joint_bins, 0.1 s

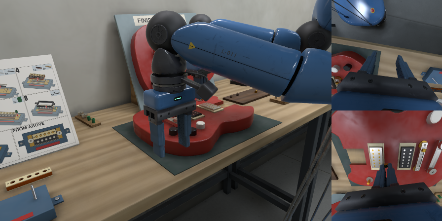R joints -27 16 89 0 -105 26, 484 -13 103, 0 0 -100, -1 100 0, 9. L joints 21 -15 123 0 -108 -31, 318 309 101, 0 0 -100, 17 99 0, 55. Torso joints 805. Base. Camera 13 624 340, 67 -66 -35, -71 -70 -5

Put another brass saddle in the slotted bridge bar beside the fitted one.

119 134 118 128 131 143 15 128 128 128 128 128 128 150 128 128 128 128
